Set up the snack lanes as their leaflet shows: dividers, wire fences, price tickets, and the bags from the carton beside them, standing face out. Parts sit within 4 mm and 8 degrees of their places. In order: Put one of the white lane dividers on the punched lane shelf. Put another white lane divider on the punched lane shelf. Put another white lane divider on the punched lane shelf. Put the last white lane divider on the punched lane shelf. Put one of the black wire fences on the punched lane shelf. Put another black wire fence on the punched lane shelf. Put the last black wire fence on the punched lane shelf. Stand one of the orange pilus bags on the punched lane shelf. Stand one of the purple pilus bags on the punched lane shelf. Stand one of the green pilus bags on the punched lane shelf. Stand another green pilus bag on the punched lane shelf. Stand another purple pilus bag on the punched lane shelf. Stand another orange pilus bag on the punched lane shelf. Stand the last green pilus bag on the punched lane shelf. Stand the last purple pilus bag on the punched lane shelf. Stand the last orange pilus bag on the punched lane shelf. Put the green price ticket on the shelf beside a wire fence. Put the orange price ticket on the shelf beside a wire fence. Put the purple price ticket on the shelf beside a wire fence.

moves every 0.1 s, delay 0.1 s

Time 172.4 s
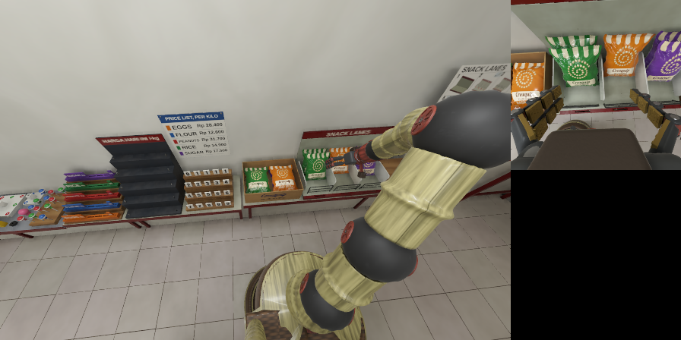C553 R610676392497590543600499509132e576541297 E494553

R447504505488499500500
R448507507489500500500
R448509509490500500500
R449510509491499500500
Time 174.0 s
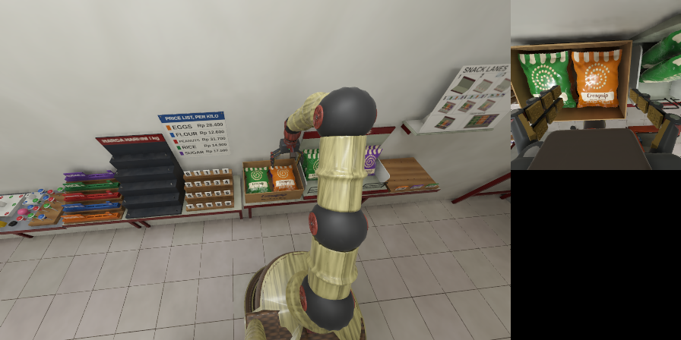C553 R544690402500600499599500510132e546553322 E494553

R501498500
R502498500
R503498500
hold
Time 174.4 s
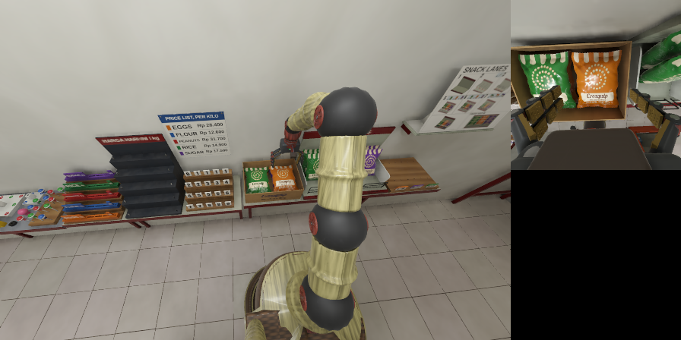C553 R544690403500600499600500510132e547553322 E494553

hold
hold
R500511500495500498500
R500524500489500496500
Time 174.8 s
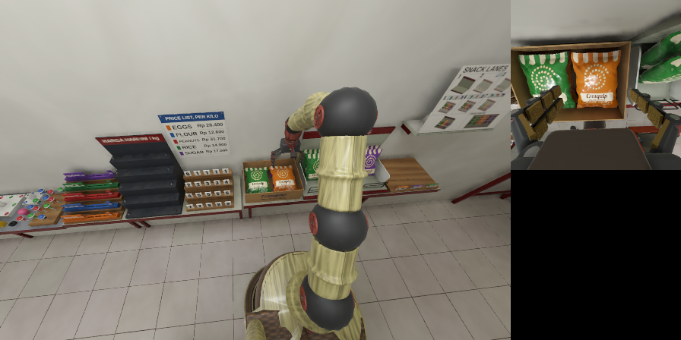C553 R545690403500600499600500510132e547553322 E494553

R500535500488500496500
R500536500490500496500
R500534498494500498500
R500529497
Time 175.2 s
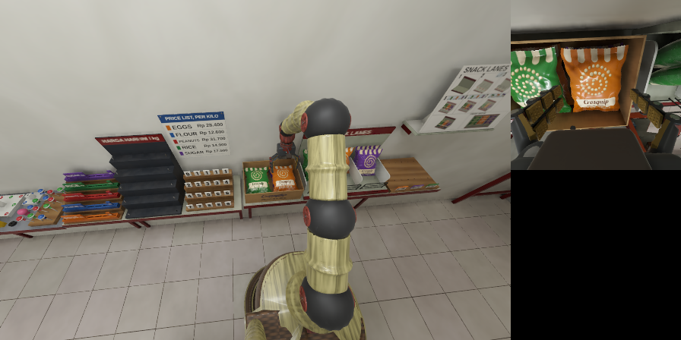C553 R544705403506598482599496510132e544566334 E494553

R501527497
R501527498
R501527500
R501522500500500500487
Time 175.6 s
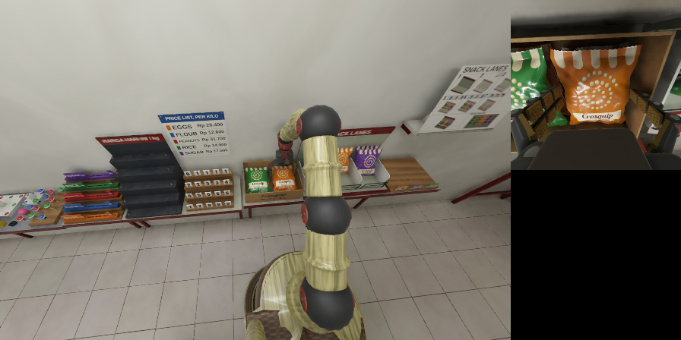C553 R544718403506598481599496510132e544574341 E494553

R501511499
R500500499501500502475
R500494498501500503500
R501494498500500502463
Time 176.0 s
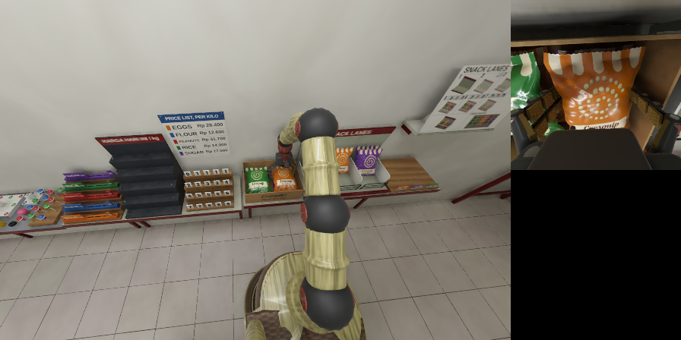C553 R544722403504598482599497510130e544578343 E494553

R501495499500500502500
R500497500500500502500
R500498499
hold
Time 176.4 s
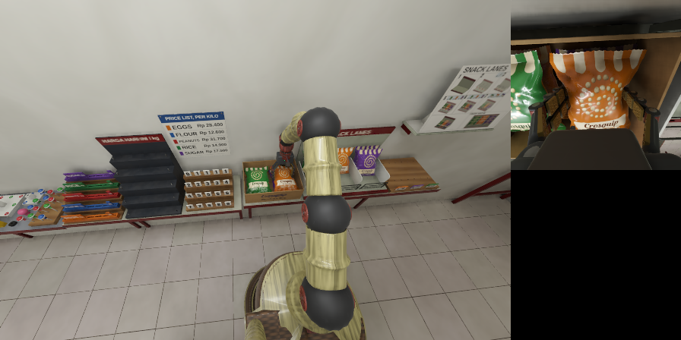C553 R544721403502598481599500510099e545577343 E494553

R500498498500500500490
R500499499500500500490
R500499499500500500490
hold
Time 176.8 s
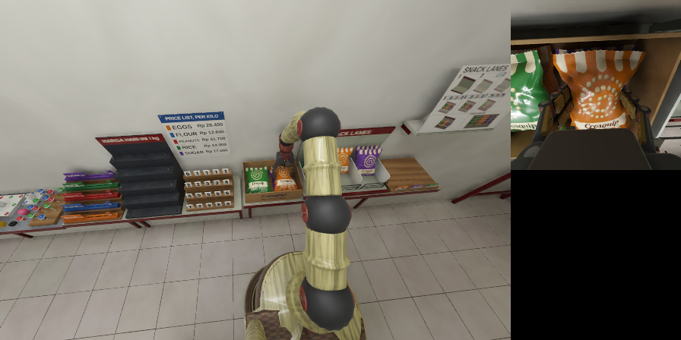C553 R544721403502598481599499510088e545577343 E494553

R501499499500500501496
hold
hold
hold
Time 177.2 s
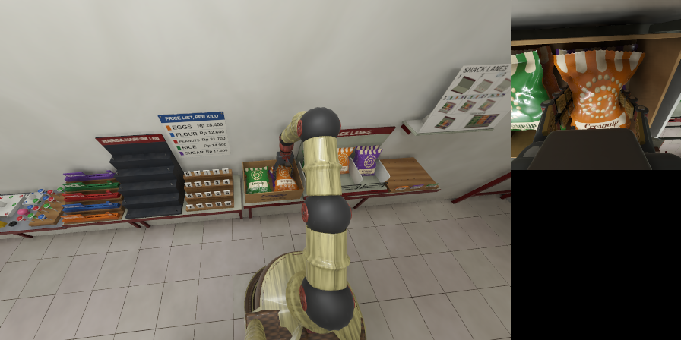C553 R544721403502598481599500510083e545577343 E494553

hold
R500499498
hold
R500495499
R500481499
R500466499
R501456499
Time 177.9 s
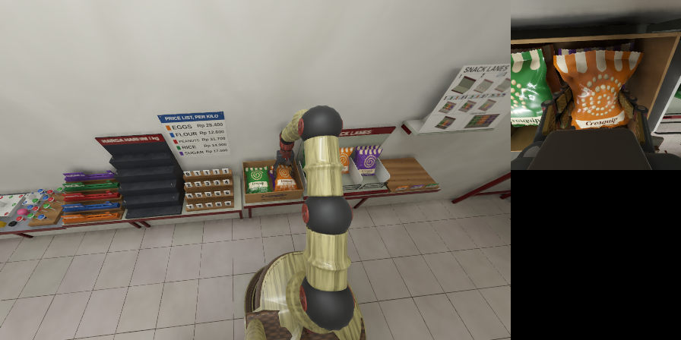C553 R544716403502598481599500510083e545575341 E494553

R501452499
R501451499
R505452499501500500500
R514454496504500501500
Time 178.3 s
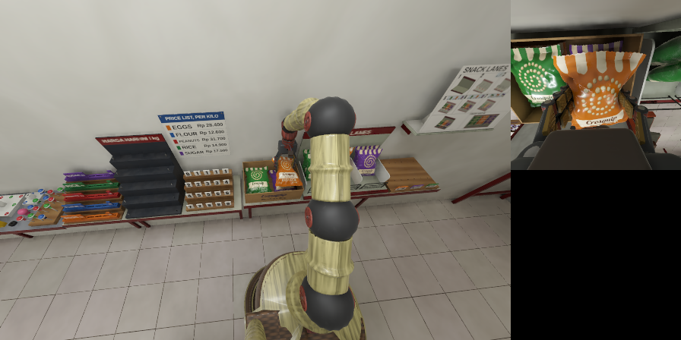C553 R544696403502598482599500510083e546564333 E494553

R525459493508500502500
R536468489513500502500
R544477487516501502500
R547482486517501503500
